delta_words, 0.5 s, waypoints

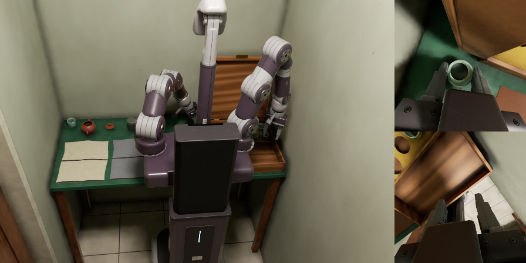R 418 1139 1299, -1 100 -1, 92 1 -39, 51. L 74 1309 1583, 44 89 16, 33 1 -94, 43. Base. Camera 1350, 4 66 75, 100 -6 0

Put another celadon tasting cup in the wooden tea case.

R right 0 tipaway 0 L left 1 up 10 near 4 tipaway 0 close 3
